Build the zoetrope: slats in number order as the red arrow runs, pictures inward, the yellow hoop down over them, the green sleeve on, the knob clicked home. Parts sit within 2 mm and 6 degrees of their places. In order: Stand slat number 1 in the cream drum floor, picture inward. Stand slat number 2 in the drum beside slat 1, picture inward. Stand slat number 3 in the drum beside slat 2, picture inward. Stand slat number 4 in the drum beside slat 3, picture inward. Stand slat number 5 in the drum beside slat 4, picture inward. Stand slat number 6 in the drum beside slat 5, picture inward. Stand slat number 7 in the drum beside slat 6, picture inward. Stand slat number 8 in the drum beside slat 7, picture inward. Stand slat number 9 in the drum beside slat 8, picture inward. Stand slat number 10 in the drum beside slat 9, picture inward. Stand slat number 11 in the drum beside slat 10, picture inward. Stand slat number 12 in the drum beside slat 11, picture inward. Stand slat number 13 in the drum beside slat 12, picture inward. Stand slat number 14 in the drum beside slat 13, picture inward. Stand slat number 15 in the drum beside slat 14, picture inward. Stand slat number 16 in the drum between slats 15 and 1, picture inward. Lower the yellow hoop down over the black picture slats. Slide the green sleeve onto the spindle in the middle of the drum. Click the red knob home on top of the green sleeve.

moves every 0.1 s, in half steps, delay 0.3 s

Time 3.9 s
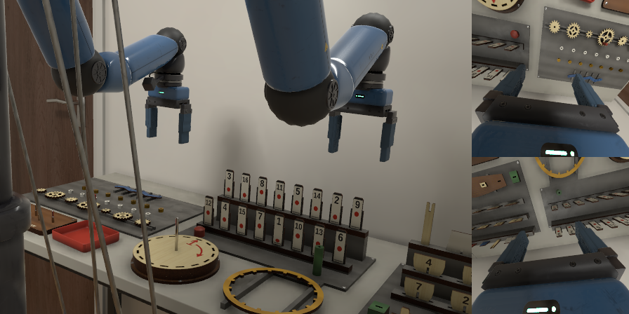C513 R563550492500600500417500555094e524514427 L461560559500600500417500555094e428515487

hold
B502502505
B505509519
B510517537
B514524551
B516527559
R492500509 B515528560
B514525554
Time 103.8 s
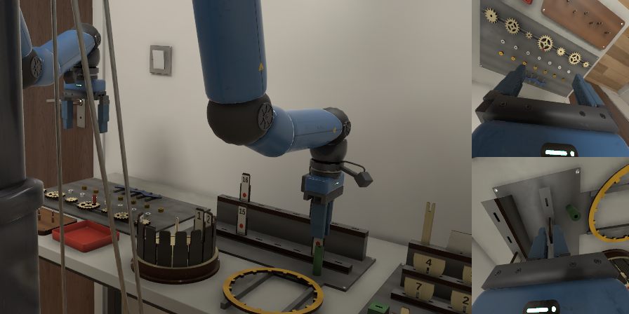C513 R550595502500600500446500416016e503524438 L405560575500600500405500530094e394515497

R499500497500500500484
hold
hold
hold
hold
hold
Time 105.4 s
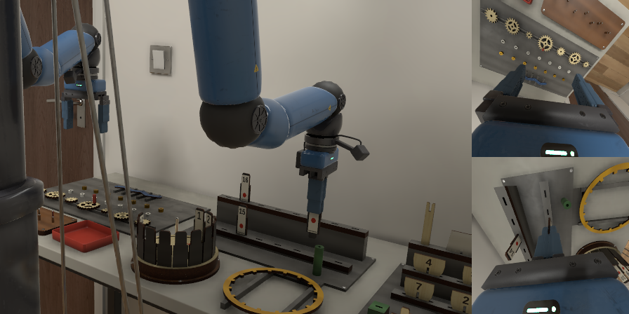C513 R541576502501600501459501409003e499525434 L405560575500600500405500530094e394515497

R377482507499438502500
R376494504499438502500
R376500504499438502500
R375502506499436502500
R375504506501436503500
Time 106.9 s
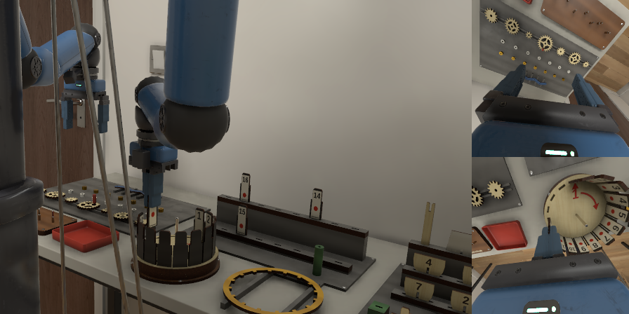C513 R460587505501600500584500445003e487526430 L405560575500600500405500530094e394515497

R500502500
hold
hold
R498500499
R499504497
R501508498
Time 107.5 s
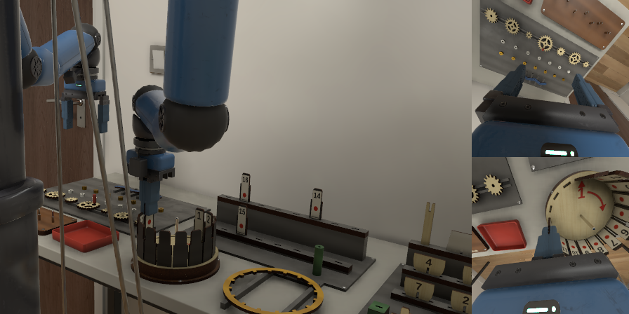C513 R459589505500600500584500446003e487526431 L405560575500600500405500530094e394515497

R500510500
R500512500
R500516500
hold
R500502500
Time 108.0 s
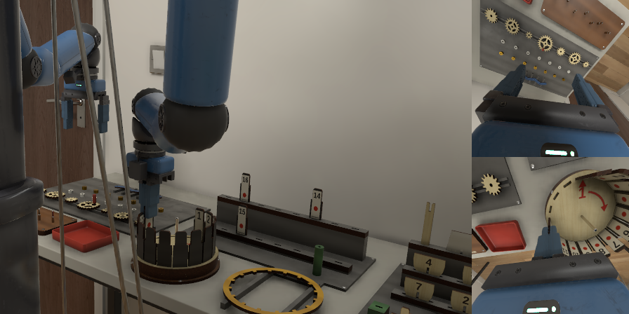C513 R459592505500600500584500446003e487526431 L405560575500600500405500530094e394515497

hold
hold
hold
R500500500500500500513
hold
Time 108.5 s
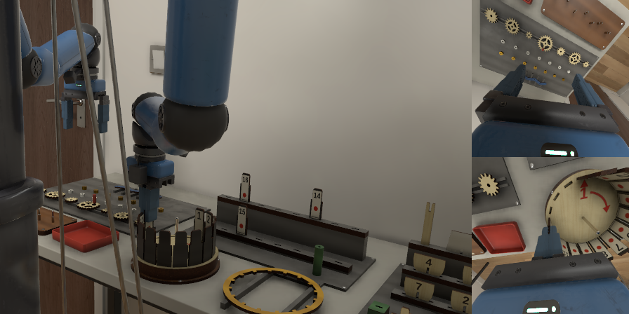C513 R459593505500600500584500446003e487526431 L405560575500600500405500530094e394515497

hold
hold
hold
hold
R501496498
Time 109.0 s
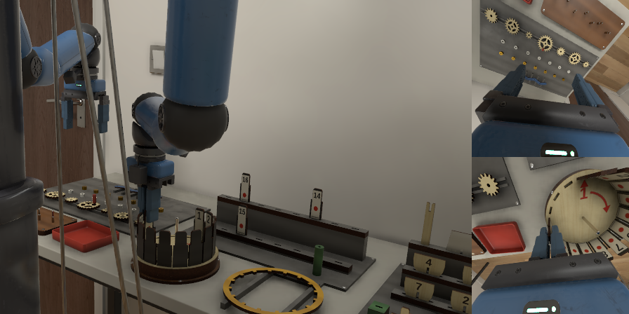C513 R459593505500600500584500446016e487526431 L405560575500600500405500530094e394515497

R501488498
R500478500
R500460500
R506442501500504500500
R522428505500512500500
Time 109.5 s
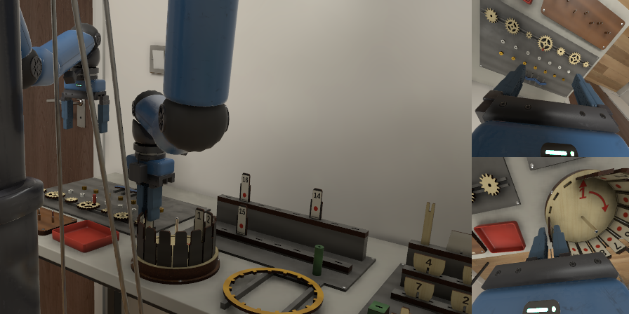C513 R459591505500600500584500446016e487526431 L405560575500600500405500530094e394515497

R542426510500520500500
R566436514498530499500
R586452518498542499500
R603472523500550500500
R615486526501556498500
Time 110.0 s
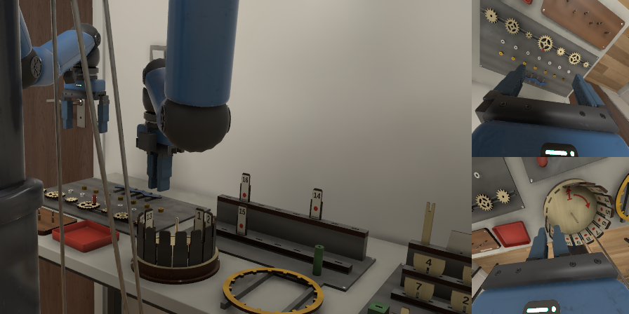C513 R468573507500600500575500434016e488526431 L405560575500600500405500530094e394515497

R619494528499558497500
R620500526498558499500
R620502526500558500500
R620502526501558498500
R620500526499560497500
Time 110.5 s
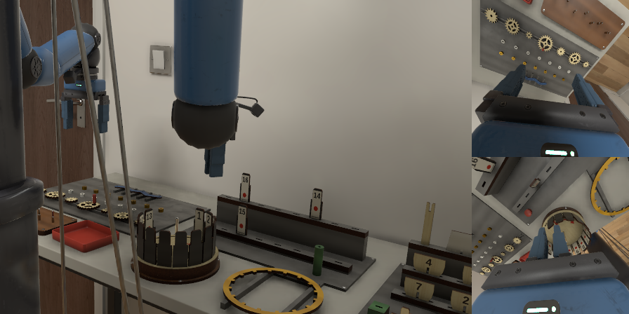C513 R498568514499600500532500405016e492525436 L405560575500600500405500530094e394515497

R620500526499558497500
R619500528501558498500
R613502526501556498500
R600506522501548498500
R580514518501538498500
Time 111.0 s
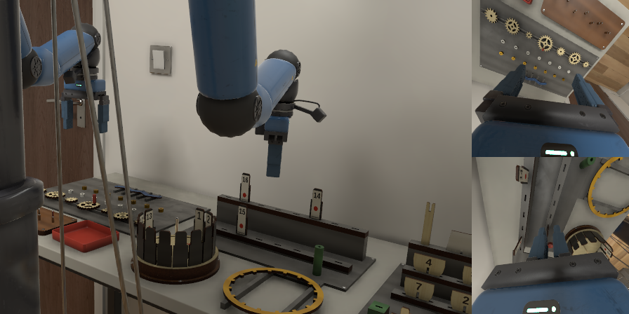C513 R531569521499600500477500403016e502521448 L405560575500600500405500530094e394515497

R555528513501528498500
R535542509501518498500
R516548503500508500500
R504542500
R500532500
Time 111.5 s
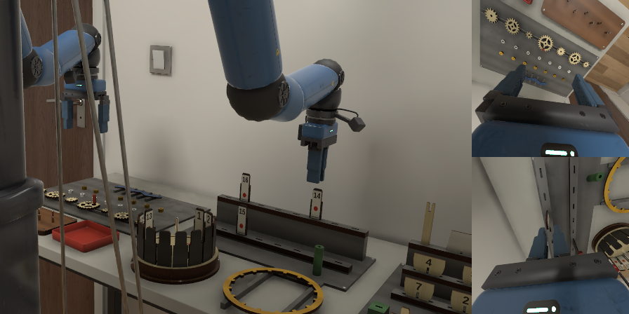C513 R551576526500600500446500416016e511517456 L405560575500600500405500530094e394515497

R500520500501500498500
R500510500
hold
hold
R498498499500500500484
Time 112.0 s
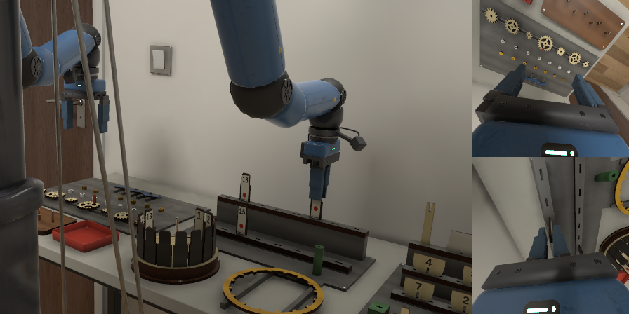C513 R551583526500600500446500416016e511516457 L405560575500600500405500530094e394515497

hold
hold
R500500500
hold
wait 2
R500494500
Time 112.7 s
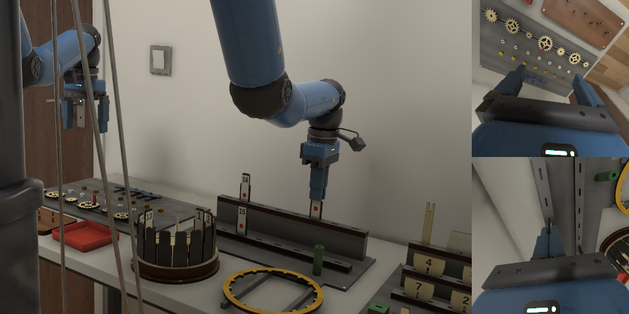C513 R551583526500600500446500416003e511516457 L405560575500600500405500530094e394515497

R500484500
R498470499
R492456499500498500500
R476450496500490500500
R458448492500482500500
R433460488500474500500
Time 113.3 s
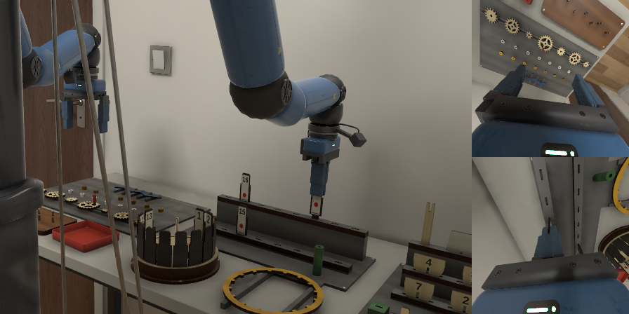C513 R550577526500600500446500416003e511517456 L405560575500600500405500530094e394515497

R411474485500466500500
R396488483499460502500
R386496481499456502500
R383500479500454500500
R381502478500452500500
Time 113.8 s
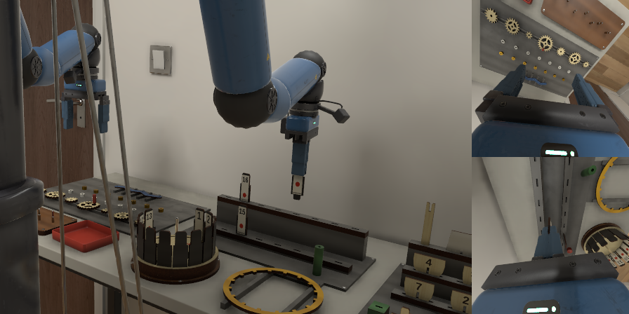C513 R533567523501600501467501405003e501521449 L405560575500600500405500530094e394515497

R382502481499452502500
R382504481499454502500
R380516480499454502500
R382530481499454502500
R388548481499456502500
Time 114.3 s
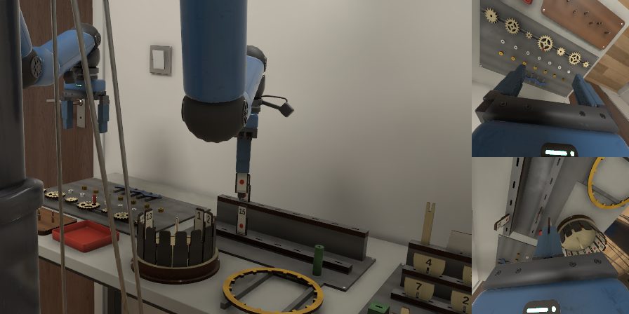C513 R501567518501600500512500401003e492525439 L405560575500600500405500530094e394515497

R401564483499462502500
R420570484501470503500
R439566489502478501500
R464550493500486500500
R486530498
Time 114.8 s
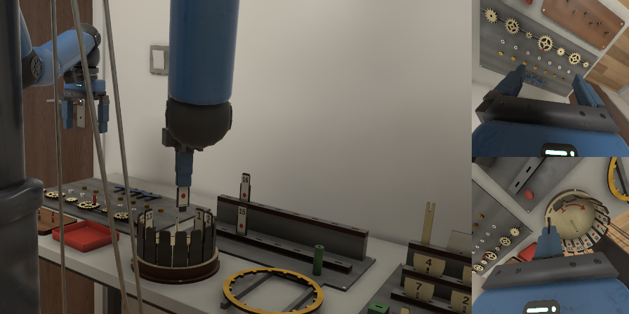C513 R469581512500600500551500414003e487525434 L405560575500600500405500530094e394515497

R496516500
R498508499
hold
hold
R498502499
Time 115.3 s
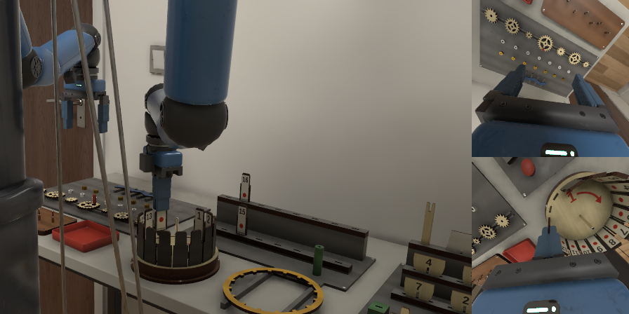C513 R464589511500600500557500418003e486525435 L405560575500600500405500530094e394515497

R496504498
R496508498
R498510499
R500514500
R500516500
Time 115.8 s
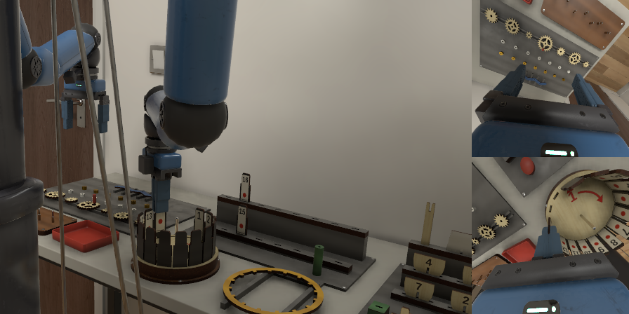C513 R464590511500600500557500418003e486525435 L405560575500600500405500530094e394515497

R500510500
hold
hold
hold
R500502500502500501513
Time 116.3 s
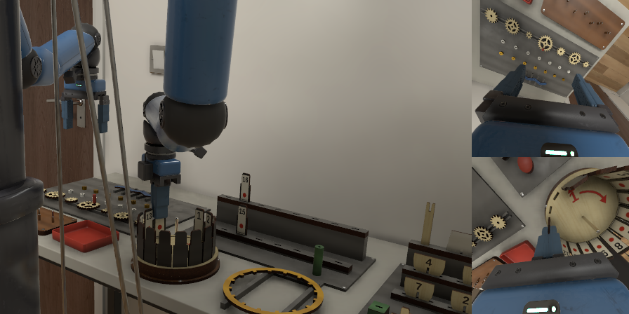C513 R464593511500600500557499418003e486525435 L405560575500600500405500530094e394515497

hold
hold
hold
hold
hold
R500494500
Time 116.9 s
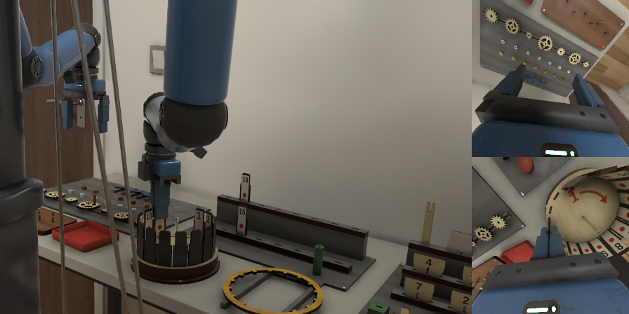C513 R464594511500600500557500418016e486525435 L405560575500600500405500530094e394515497

R501484498
R501468498
R502450501
R513440506500510500500
R530438511500522500500
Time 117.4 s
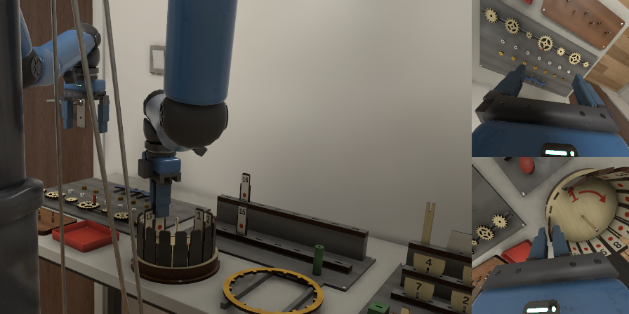C513 R464590511500600500557500418016e486525434 L405560575500600500405500530094e394515497

R552448521498538499500
R575464528498556499500
R596480536500572500500
R610494542500582500500
R612506543500584500500
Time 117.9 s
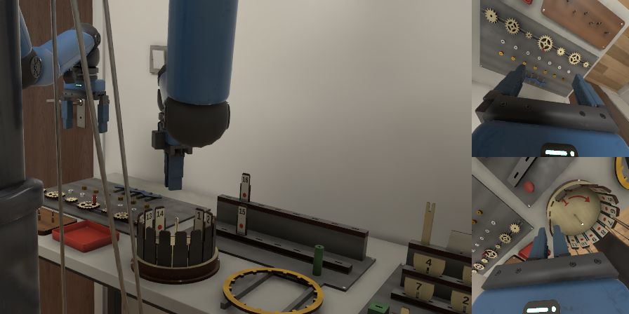C513 R475575515500600500531500405016e488525437 L405560575500600500405500530094e394515497

R605518540500578500500
R588536532501564498500
R566554524501548498500
R540564513501532498500
R519566506501516498500
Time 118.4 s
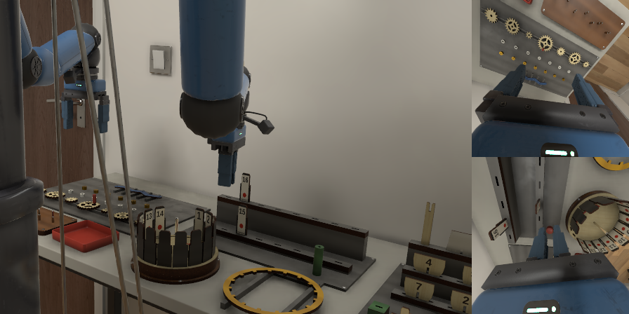C513 R503579526499600500459500409016e494523446 L405560575500600500405500530094e394515497

R505556502
R500538500
R498520499
R498508499500500500500
hold
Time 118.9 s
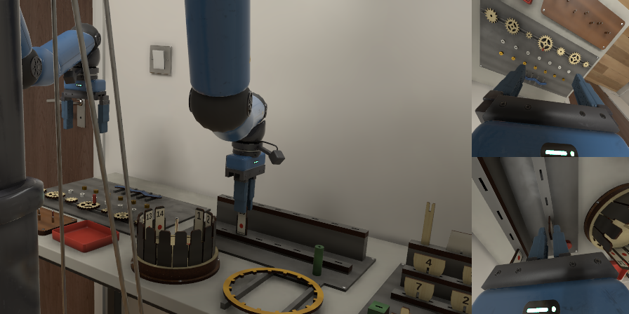C513 R509595528500600500446500416016e496521450 L405560575500600500405500530094e394515497

hold
R500498500500500500484
hold
hold
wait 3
R500498500
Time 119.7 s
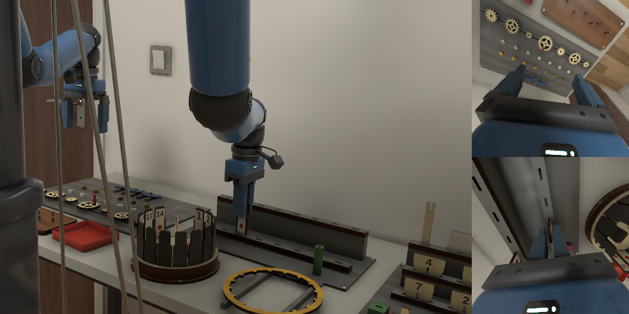C513 R509595528500600500446500416004e496521450 L405560575500600500405500530094e394515497

R500492500
R500484500
R498472499500498500500
R493462497500496500500
R478458490500488500500
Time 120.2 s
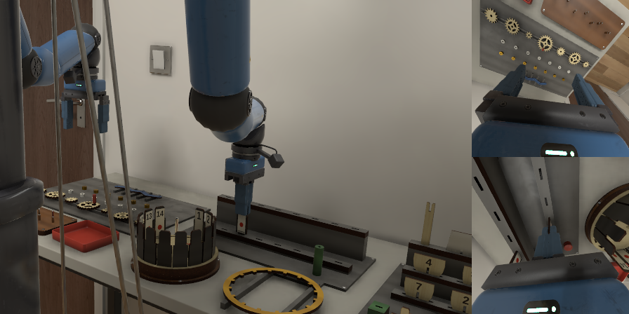C513 R509593528500600500446500416003e496521450 L405560575500600500405500530094e394515497

R463460486500478500500
R443470480500466500500
R425482472500454500500
R410494465500446500500
R402502464499442502500
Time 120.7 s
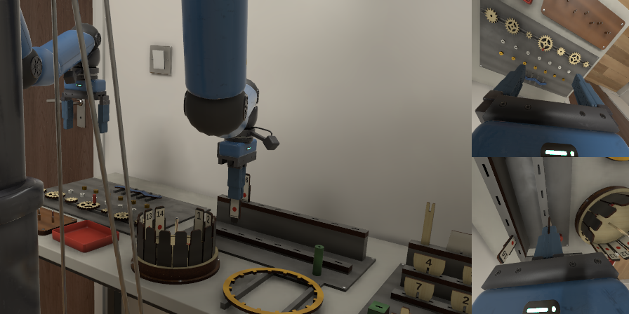C513 R499583524500600500465500406003e493523445 L405560575500600500405500530094e394515497

R410510467499446502500
R423518473500454500500
R442522479500466500500
R461522485499476502500
R479520493499488502500
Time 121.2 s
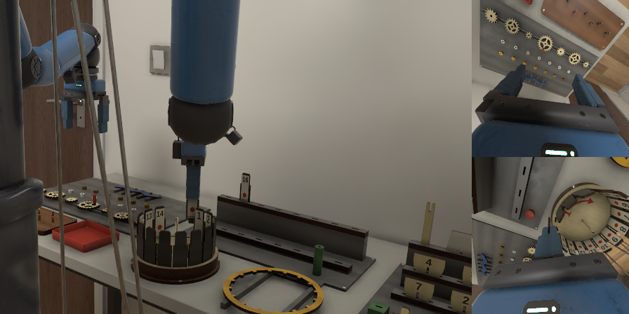C513 R477585516501600500510500401003e488525437 L405560575500600500405500530094e394515497

R493516497
R498508499
R500504500500500500500
hold
hold
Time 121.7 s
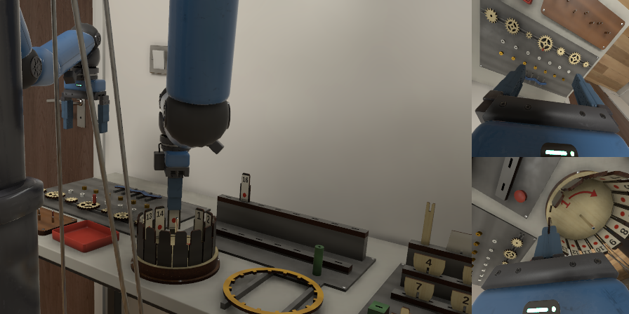C513 R471589514500600500521500402003e487525436 L405560575500600500405500530094e394515497

hold
R498500499
R496504498
R498508499
R500510500
R500514500
R500516500
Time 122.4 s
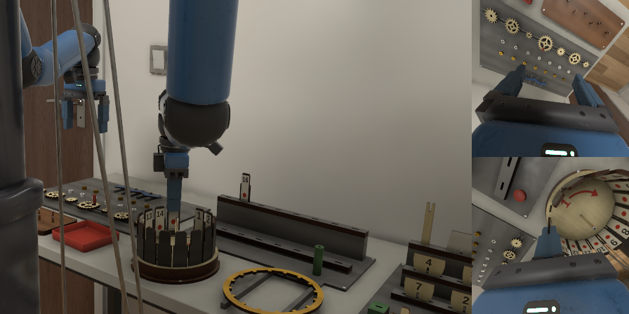C513 R471591514500600500521500402003e487525436 L405560575500600500405500530094e394515497

hold
R500502500
hold
hold
hold
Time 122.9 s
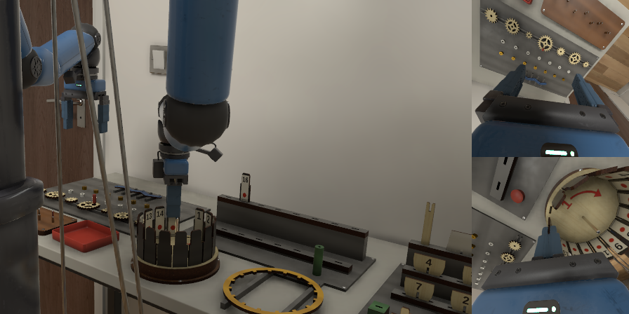C513 R471593514500600500521500402003e487525436 L405560575500600500405500530094e394515497

R500500500500500500513
hold
hold
hold
hold
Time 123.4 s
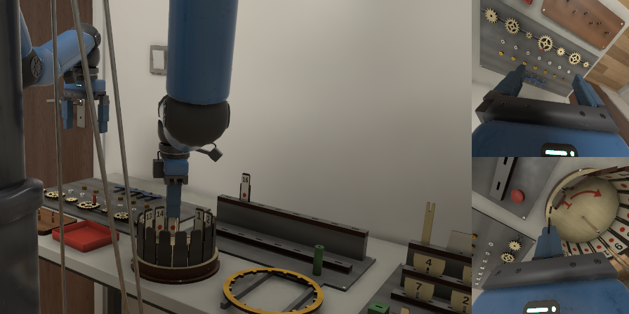C513 R471593514500600500521500402003e487525436 L405560575500600500405500530094e394515497

hold
R500496500
R500488500
R500474500
R500454500
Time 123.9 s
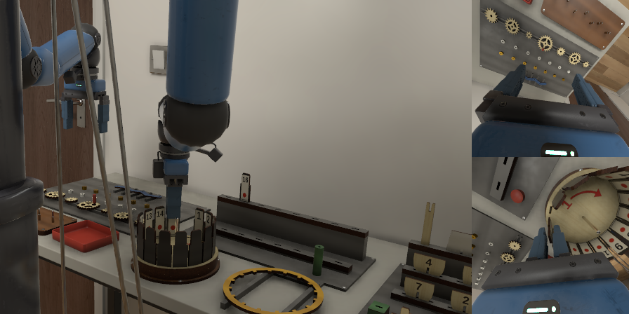C513 R471593514500600500521500402016e487525436 L405560575500600500405500530094e394515497

R507436505500504500500
R519422517500510500500
R534420532500518500500
R549430548500528500500
R565450561498538499500
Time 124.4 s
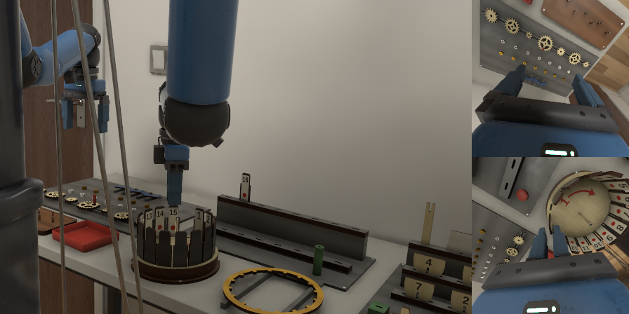C513 R473579515500600500518500402016e487525437 L405560575500600500405500530094e394515497

R578470576498544499500
R586484582500548500500
R587492584500550500500
R584502578500546500500
R572510569501540498500
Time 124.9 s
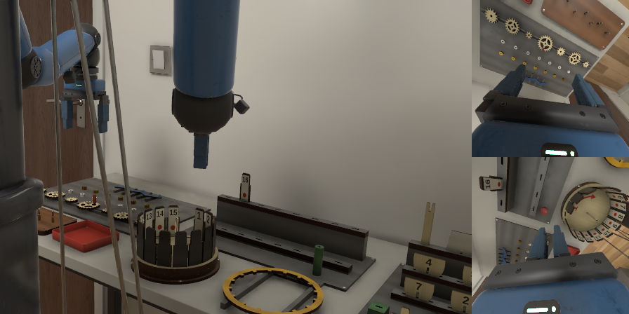C513 R491567533500600500481500402016e491520455 L405560575500600500405500530094e394515497

R557522555501534498500
R540538539503524499500
R523550523503514499500
R509554508
R501548503
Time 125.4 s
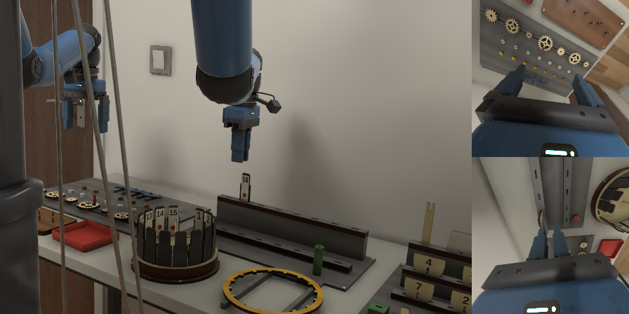C513 R509571551500600499448499414016e498510472 L405560575500600500405500530094e394515497

R500534500
R498520499500500500500
hold
hold
hold
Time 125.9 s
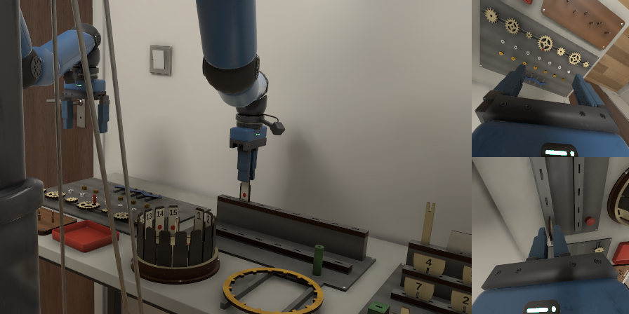C513 R511582552500600500446500416016e499508475 L405560575500600500405500530094e394515497

hold
R500500500500500500484
hold
hold
hold
hold
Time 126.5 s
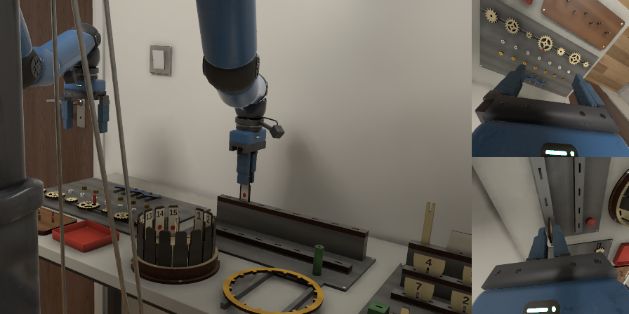C513 R510583552500600500446500416014e499508475 L405560575500600500405500530094e394515497

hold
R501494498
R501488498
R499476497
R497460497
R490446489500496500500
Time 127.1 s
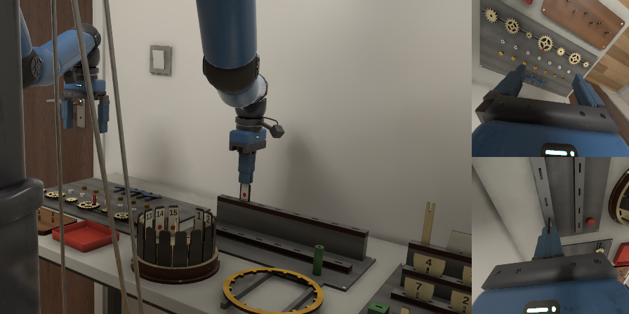C513 R511582552500600500446500416003e499508474 L405560575500600500405500530094e394515497

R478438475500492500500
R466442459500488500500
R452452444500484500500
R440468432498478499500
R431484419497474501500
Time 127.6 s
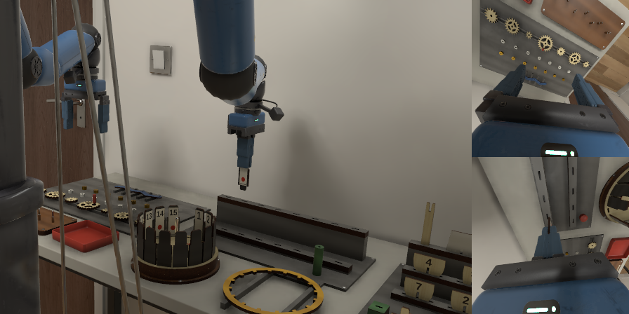C513 R506567547500600501451501413003e496513467 L405560575500600500405500530094e394515497

R428498416499474502500
R429512418500476500500
R436528426498478499500
R448544440497482501500
R463560455499486502500
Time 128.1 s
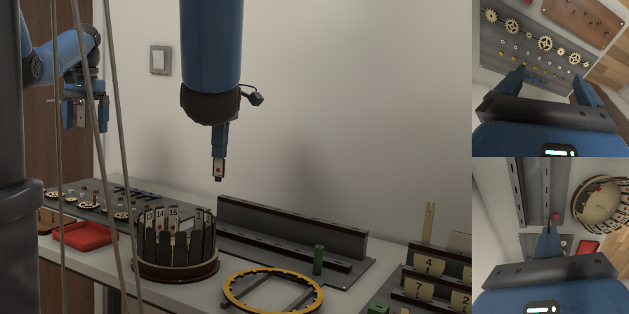C513 R490563528500600501469501405003e490522448 L405560575500600500405500530094e394515497

R477574468499490502500
R485576480
R494566489
R499550493
R500532496
